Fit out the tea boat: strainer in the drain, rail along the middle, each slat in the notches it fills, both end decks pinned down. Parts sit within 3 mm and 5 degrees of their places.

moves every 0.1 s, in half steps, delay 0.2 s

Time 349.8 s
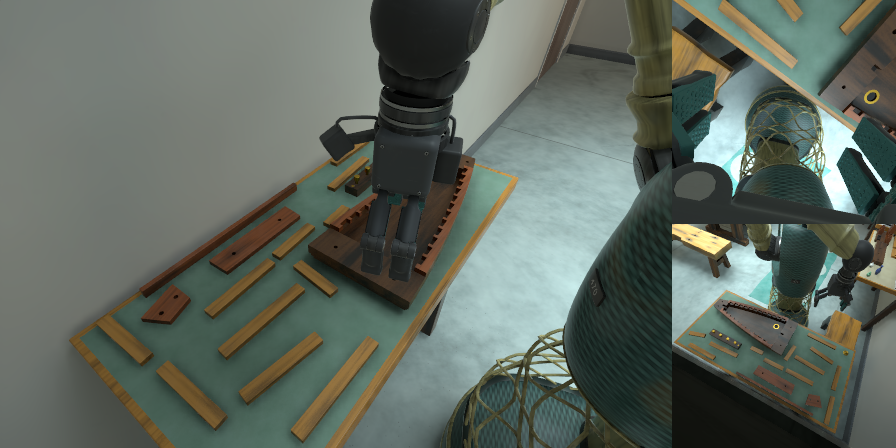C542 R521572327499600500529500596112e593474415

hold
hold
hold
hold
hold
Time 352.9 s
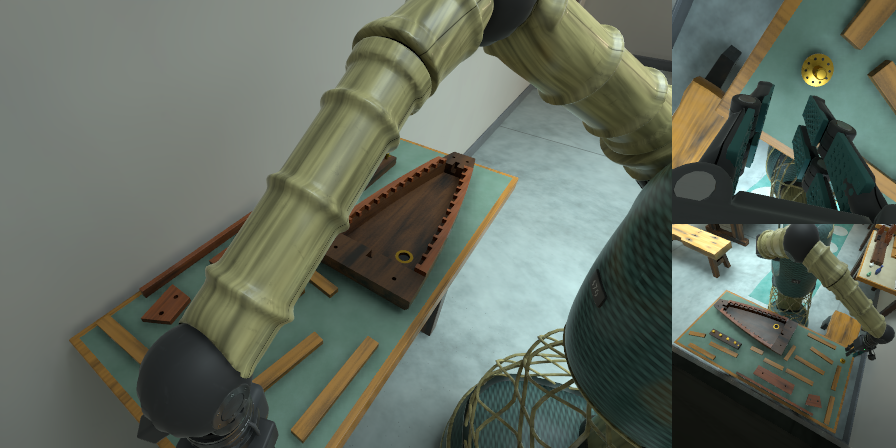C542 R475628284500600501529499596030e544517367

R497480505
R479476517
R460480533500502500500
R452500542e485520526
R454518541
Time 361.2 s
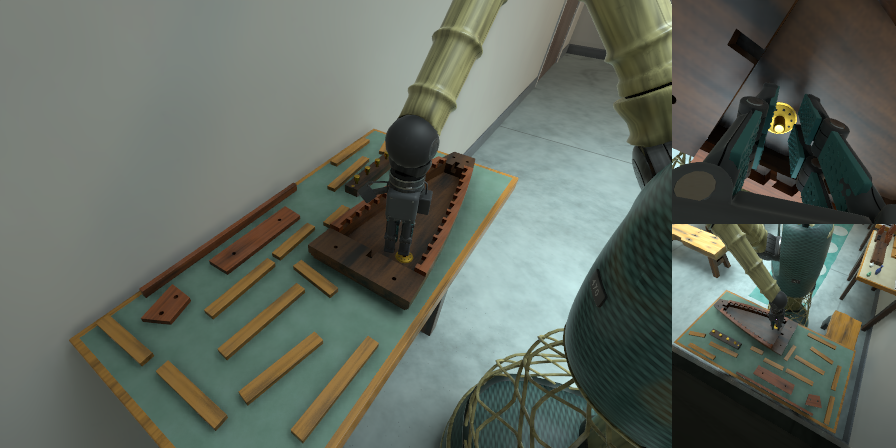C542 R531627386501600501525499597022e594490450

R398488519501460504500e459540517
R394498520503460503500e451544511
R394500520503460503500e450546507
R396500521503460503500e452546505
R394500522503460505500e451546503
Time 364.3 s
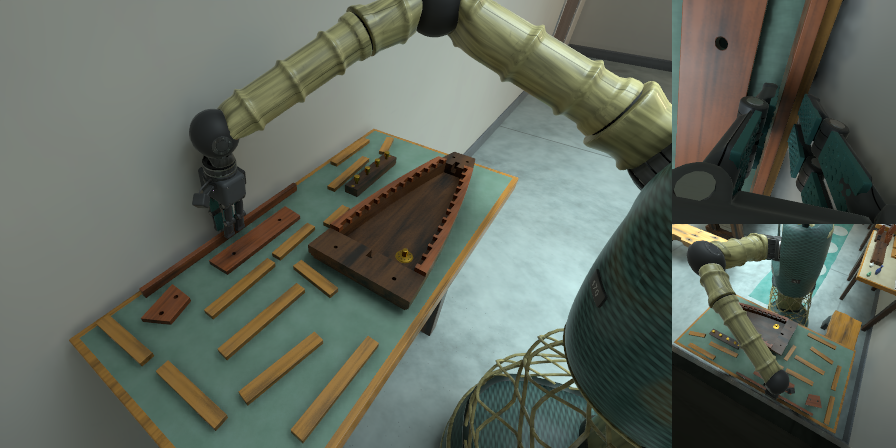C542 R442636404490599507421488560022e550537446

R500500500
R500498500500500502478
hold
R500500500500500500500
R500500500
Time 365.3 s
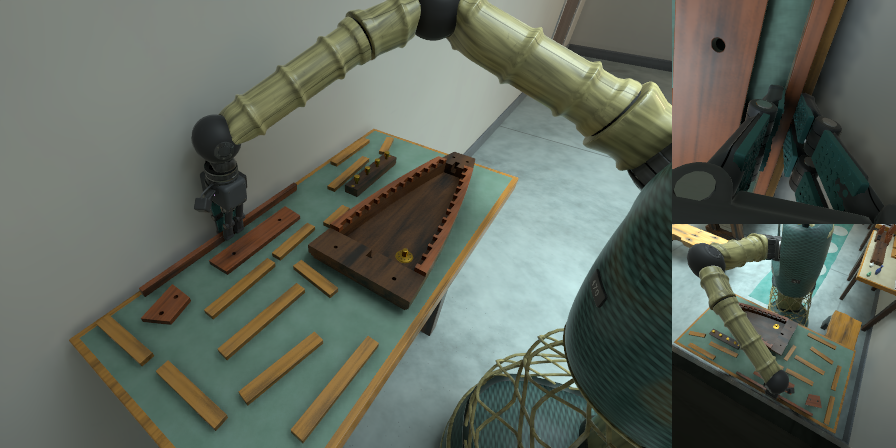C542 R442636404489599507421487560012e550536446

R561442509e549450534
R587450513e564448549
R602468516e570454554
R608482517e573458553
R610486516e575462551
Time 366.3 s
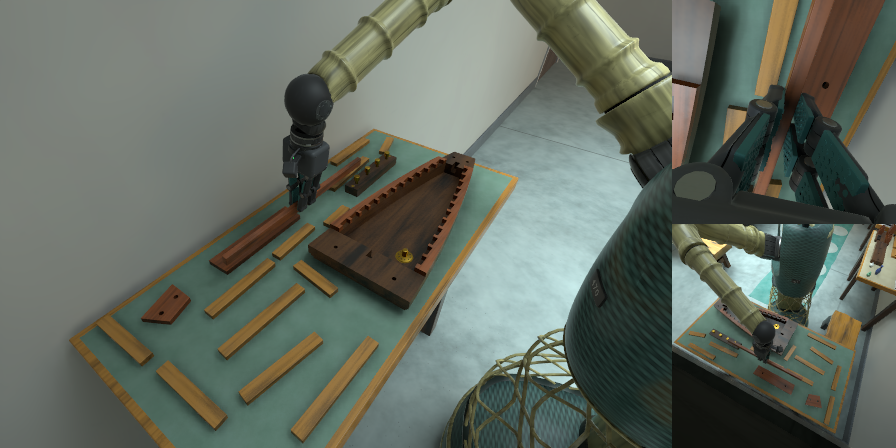C542 R493621411488599507421487560012e586515470

R611488518e585486542
R610486516e587492542
R610486516e591496541
R610488516e596502542
R608490517e595508540
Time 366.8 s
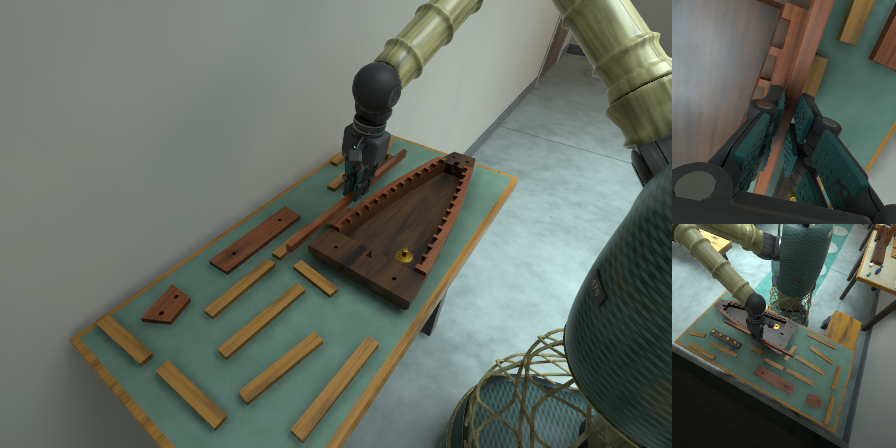C542 R520618416488599506421487560012e611511482

R604494516499500496500e591514539
R597500513e584520536
R578514511e564524529
R561526509e545526525
R540530505
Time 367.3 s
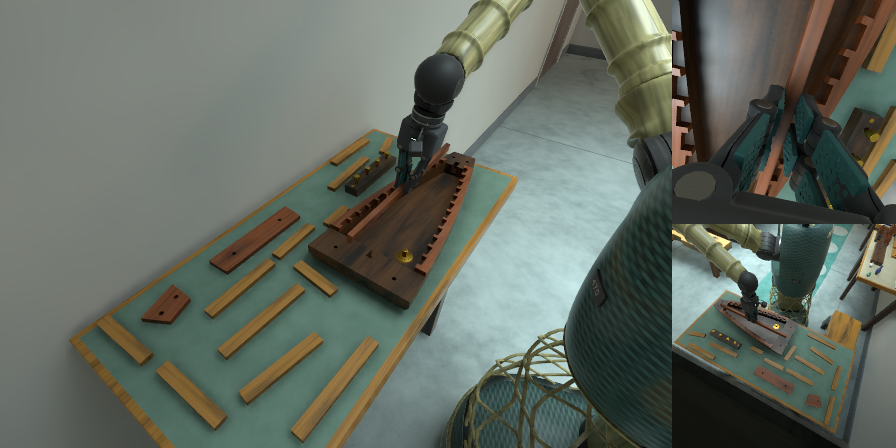C542 R548619420489599506421488560012e634516493

R523530503
R510526500500500500500
R504516499
R502508500
hold
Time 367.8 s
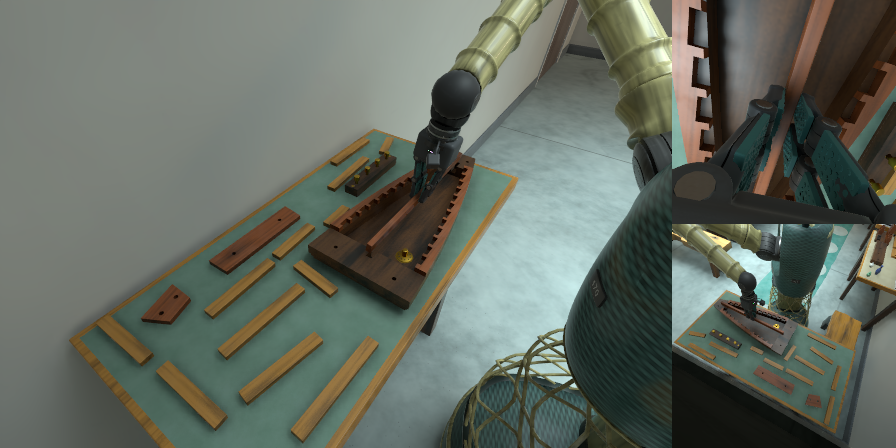C542 R553626421490599506421488560012e637520495

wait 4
R500498498
hold
R500498498
hold
hold
R500500500500500498500
R500500500497500497500
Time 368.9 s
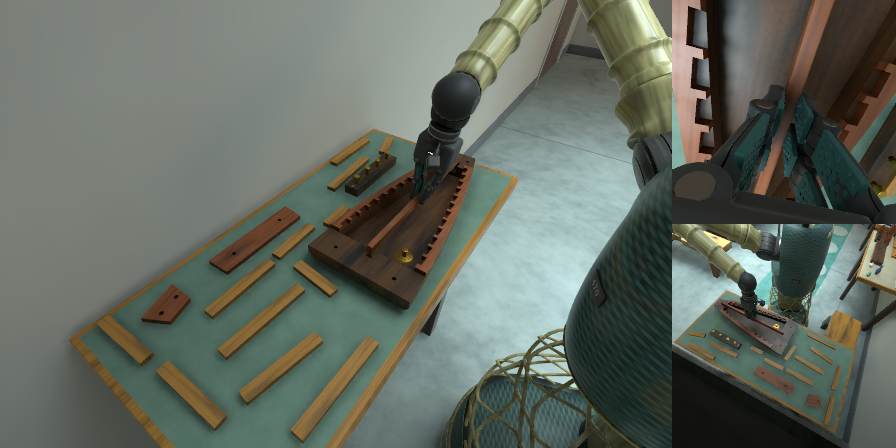C542 R553626421490599506421488560012e636520495

R498500498495500495500
R498502498494500491500
R498504500493500489500
R498504500494500491500
R500504500
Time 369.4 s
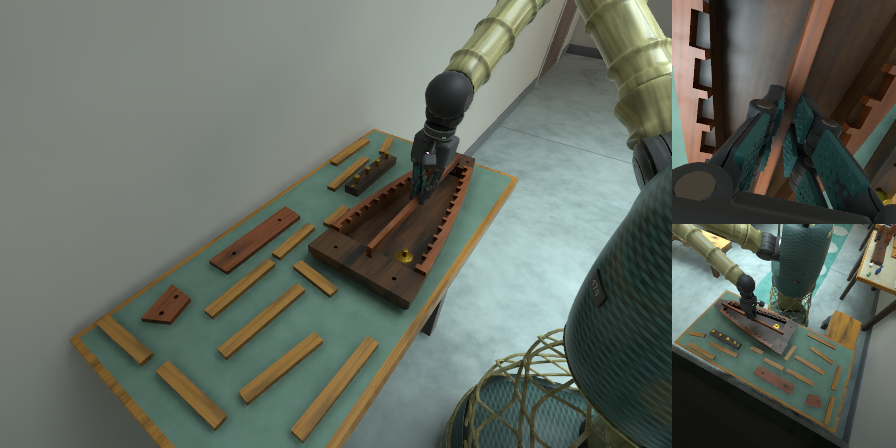C542 R553627421497600501420497560012e635521496

R500506500
R500508498
R500510498
R502512500500500498500
R502512500
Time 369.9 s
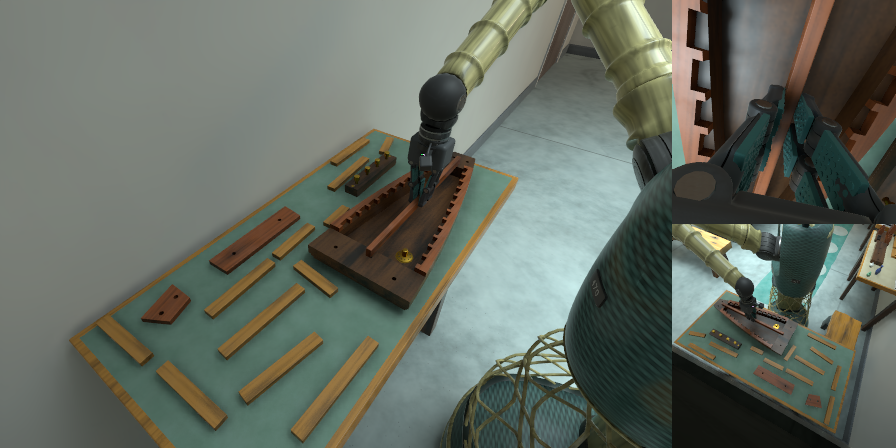C542 R552629421497600499420498560012e634522496

R500510498
R500510498
R500510500e497510505
R498510500
R498506498
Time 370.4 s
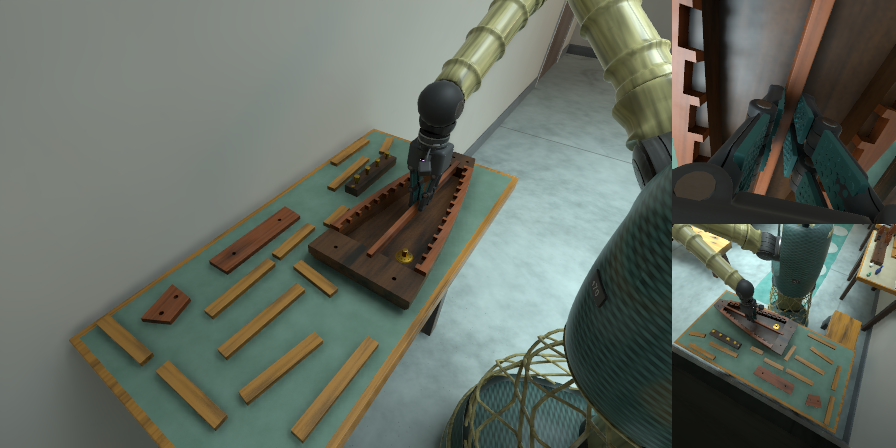C542 R553632421499600499420499560012e632523496

R500502498
hold
hold
R500500500500500500510
R500500500500500500508
hold
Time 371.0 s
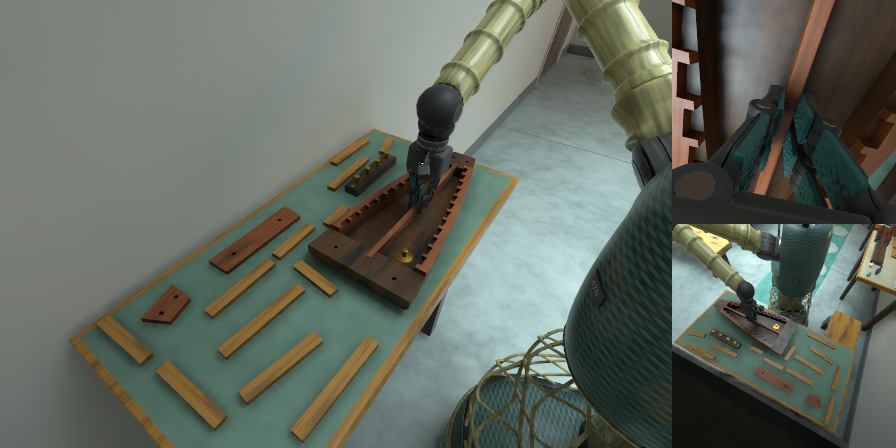C542 R553633421499600500420499560012e631523496

hold
R500492498
R500476498
R495460485
R483446459
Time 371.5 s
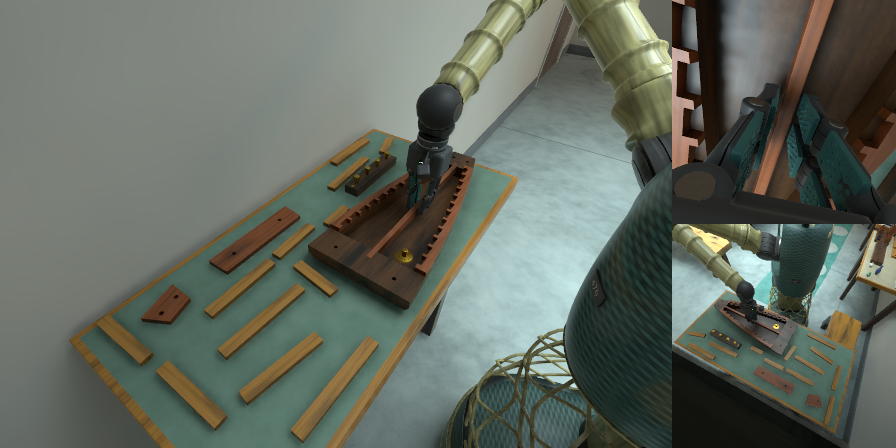C542 R553632421499600500420499560020e632522496

R469454433e444452459
R458476411500500500500e412452446
R453496402500500500522e395454433
R453504400e391460426
R453504398498502500500e395468423
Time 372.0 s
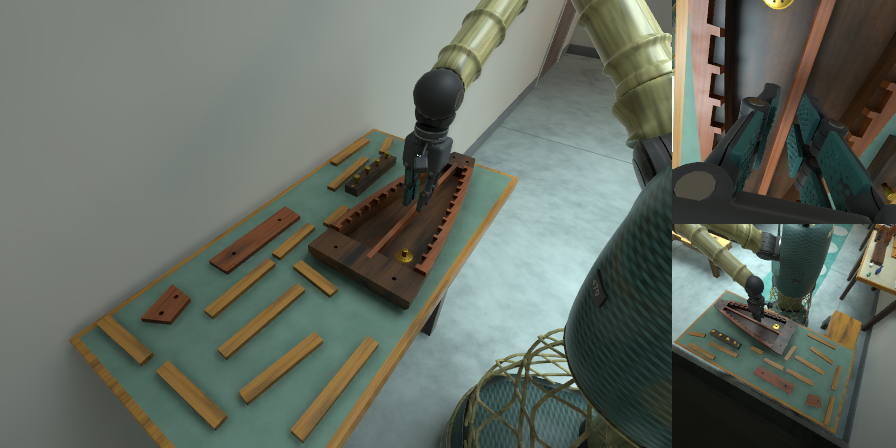C542 R545622405499600500420499560020e615510483

R453504398e400474422
R455506399e406482421
R453506398e412488417
R453506398e416492416
R453504398e422496417
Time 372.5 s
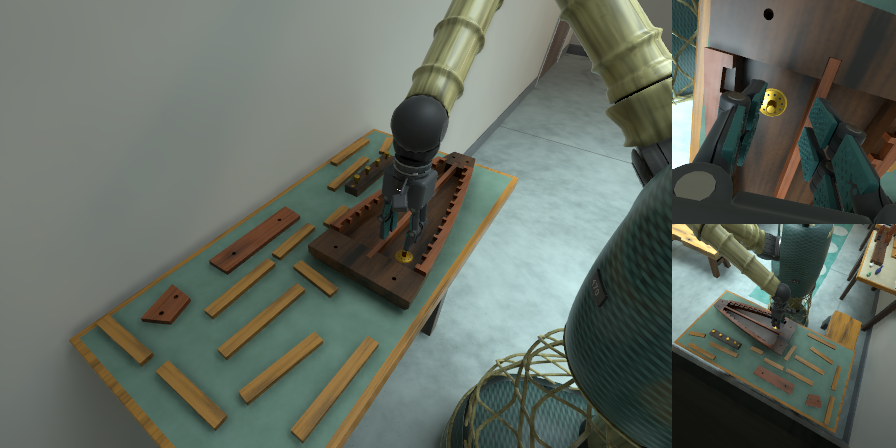C542 R531623374499600500421499561042e587502460

R453504400e426500416
R453506400500502500500e430506415
R453506400e434508414
R453506398e438512416
R453506402e444514416
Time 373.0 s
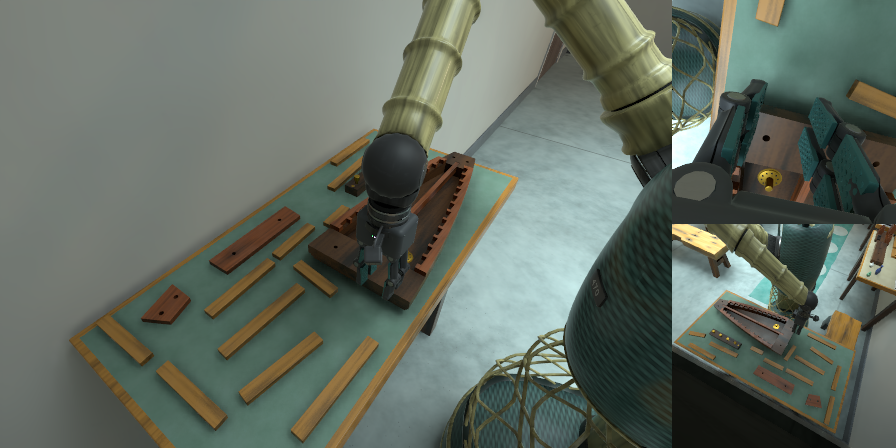C542 R518624346499600501421499562042e567503435

R456508403e449518419
R458512413e455520426
R463520424e458522433
R473528443e465522446
R481530461e475520463
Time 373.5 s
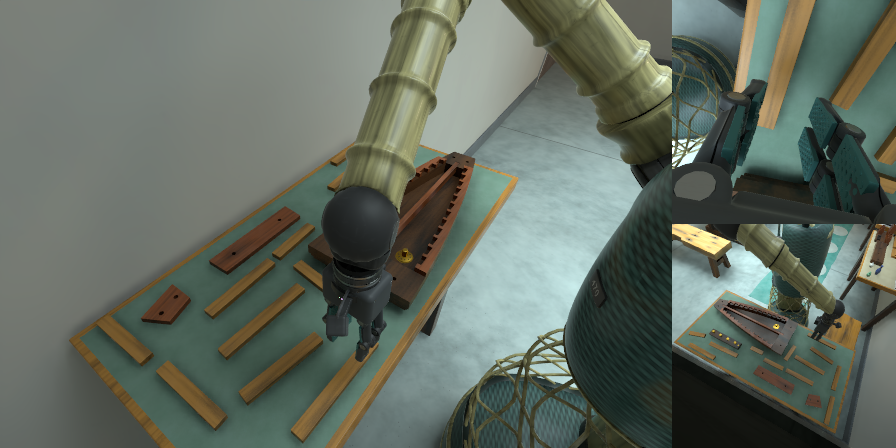C542 R507626323499600501421499562042e553508413

R489528480e483516477
R494520493e492510490
R500512498e495506497
hold
R500502500
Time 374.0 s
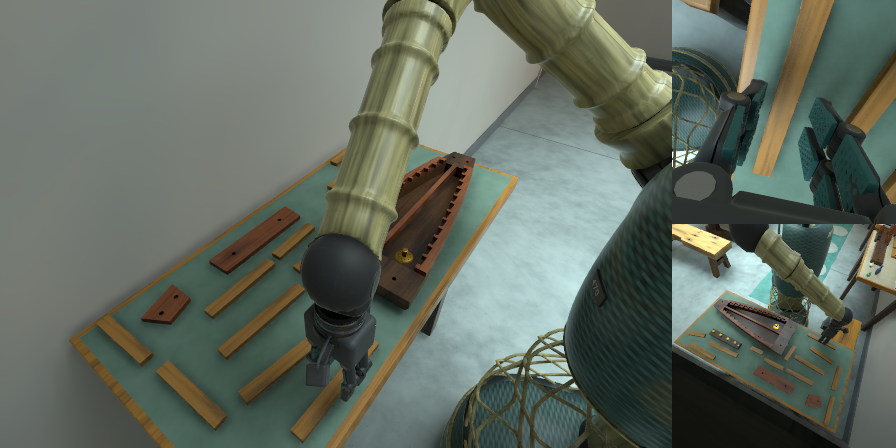C542 R504633316499600500421499562042e549512407

R500502500500502500500
hold
hold
R500510500
R500522500
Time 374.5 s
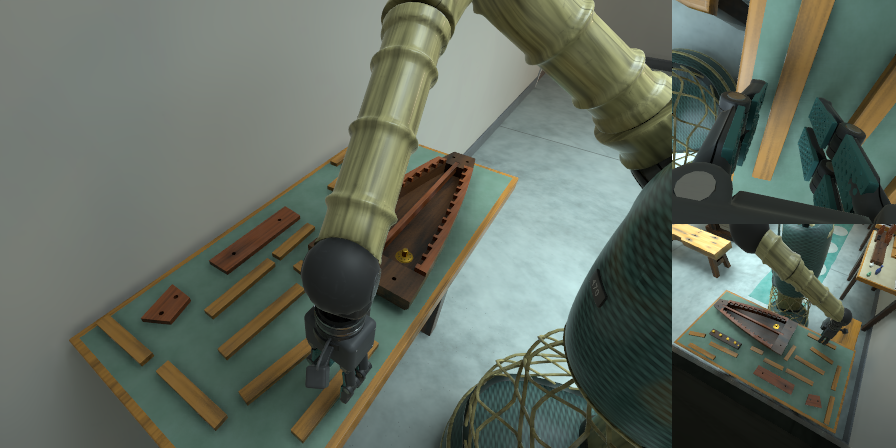C542 R504633316499600500422499563042e549512407

R500526498
R500522498
R500512500
hold
hold
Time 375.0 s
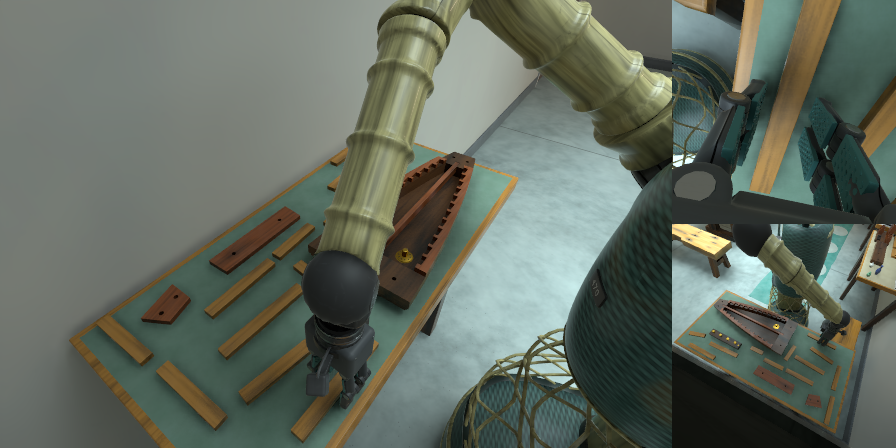C542 R504639315499600500422499563042e547514405

R500500500500500500460
R500500500500500500460
R500500500500500500460
hold
hold
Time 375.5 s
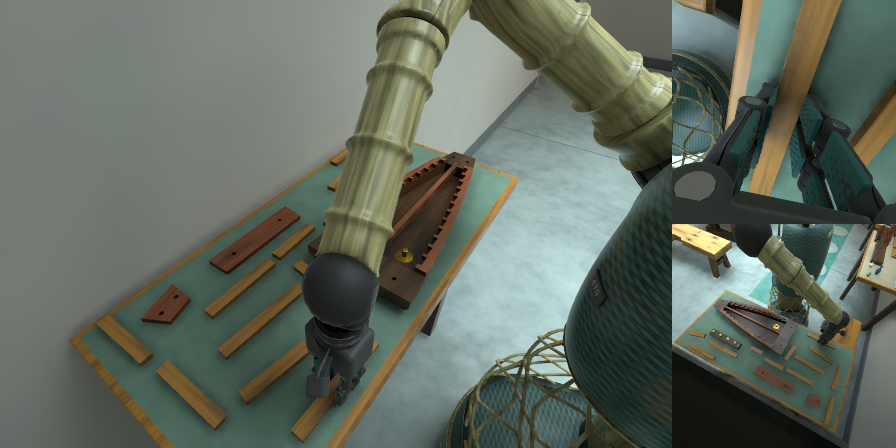C542 R504639315499600500422499563023e547514405

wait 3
R500484502
R501466506500504500500e514486515
R507444523500516500500e529468530
R514432546500528500500e547452543
R522442569500542500500e557444551
R529468586500554498500e560448550
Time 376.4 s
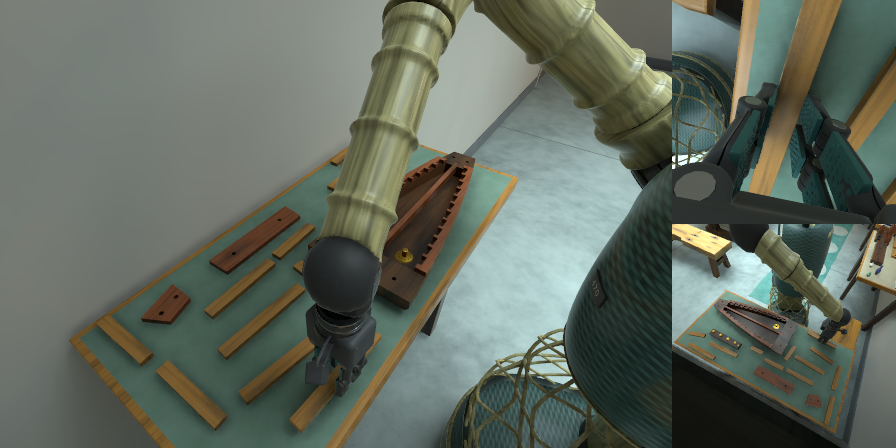C542 R505630319498600500428499569023e553506411

R529484592500558498500e560452546
R529488594502560500500e561456544
R531490593502560500500
R531492593502560498500
R529492594500560498500e563462535
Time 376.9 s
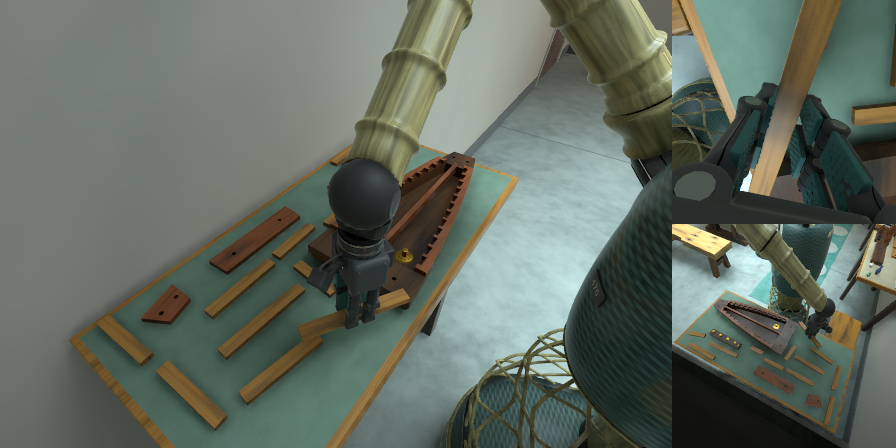C542 R513622346498600500477500597023e570493424

R529492594500558500500e563466535
R529494592502556500500e559468528
R527494584502556500500e556470520
R526498578502552500500e551474515
R522502571502546500500e543480509
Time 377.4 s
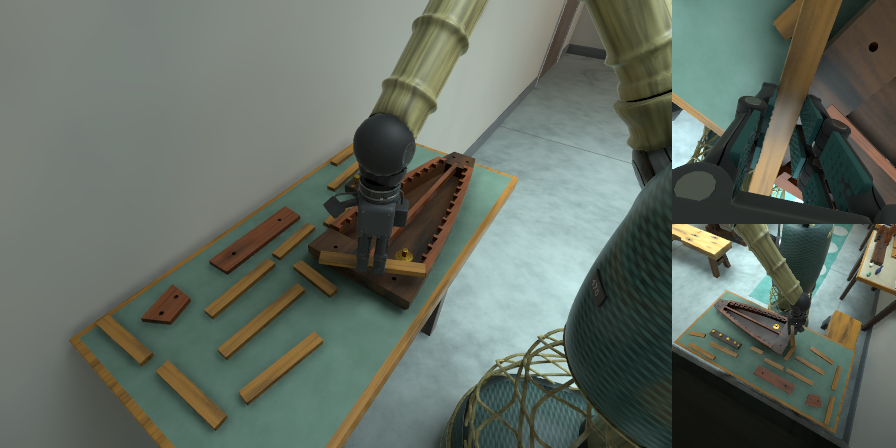C542 R521621371499600500533500595023e588484433

R519508557502536500500
R511512541502524500500
R507512523502514500500
R504512509500508500500
R501506504
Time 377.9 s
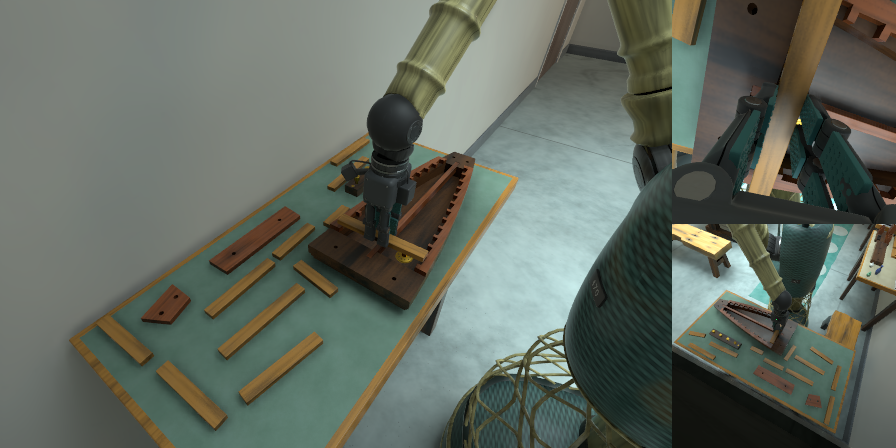C542 R525623385499600501559500581023e595481435

R500502502
hold
hold
hold
R500502498
R500504498
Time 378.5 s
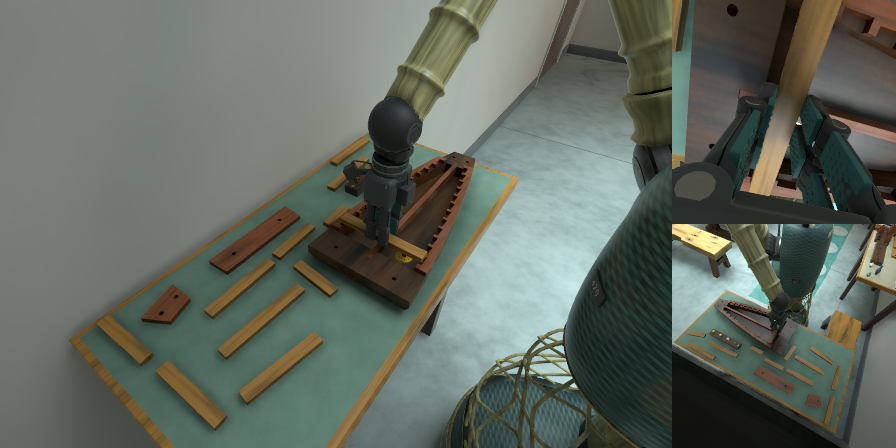C542 R526624386499600501560500580023e595481434

R500508498
R502510500
R500510500
R500510500
R500510498
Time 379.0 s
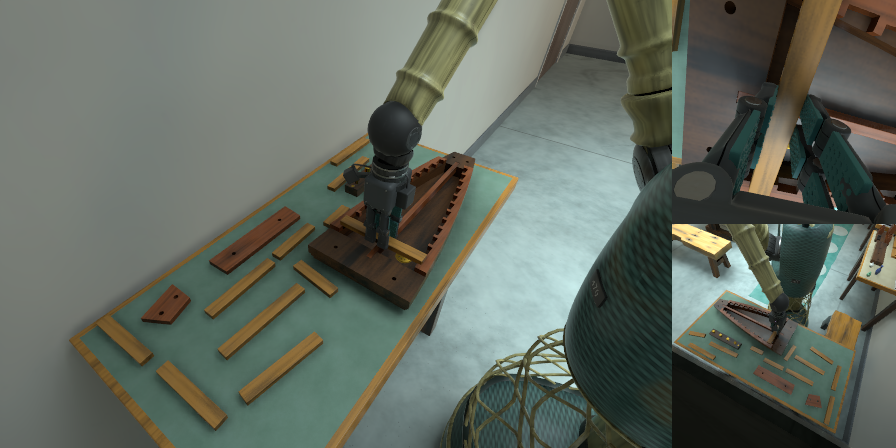C542 R526627386499600501560500580023e593481433

R500508498
R500504500
R500502500
hold
hold
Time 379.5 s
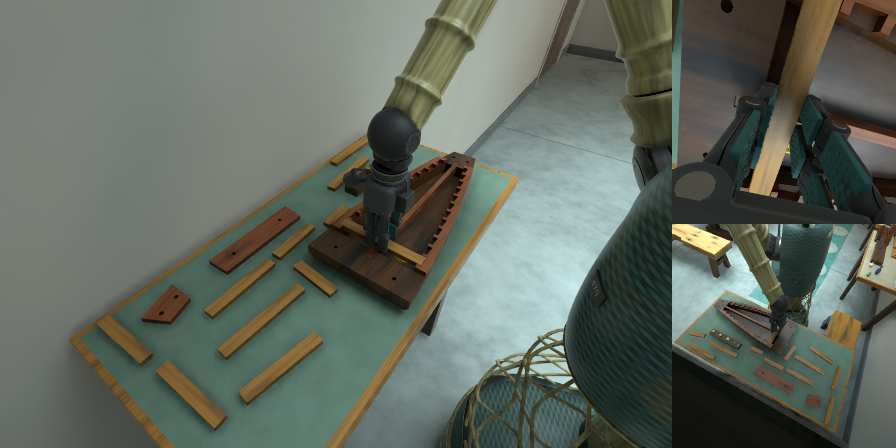C542 R526628386499600500560500580023e592482433

R500500498502500500510
R500500500502500500507
R500500500
hold
R500492500e507502511
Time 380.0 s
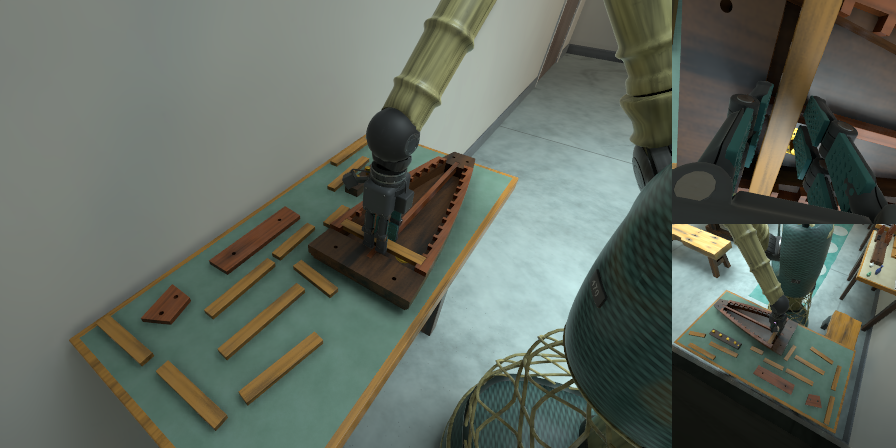C542 R526628386499600501560500580031e591482432

R500478500e516498517
R496470519500488500500e527502537
R491466553500468500500e537516572
R487476579498454500504e542534597
R484488594498446500500e538548604
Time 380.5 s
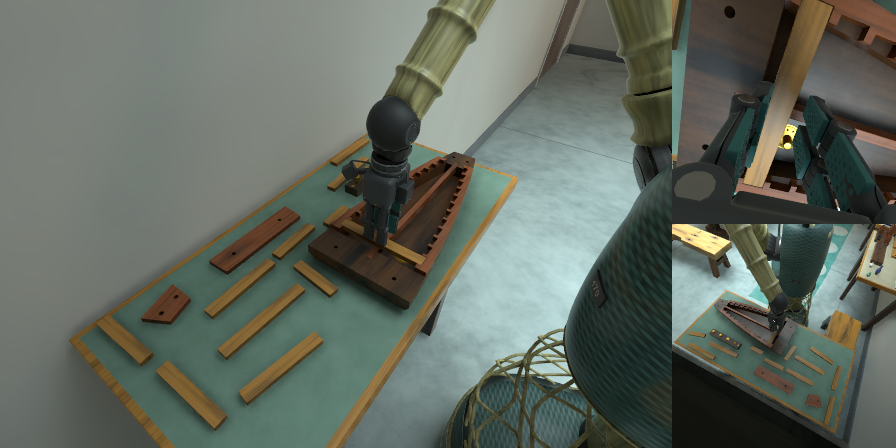C542 R524621393499600501547500588031e597483442

R483498598500444500500e533556601
R483502596502444500500e533558593
R483502598502442500500e533558583
R483502598502442500500e536558576
R481502597502442500500e534558570
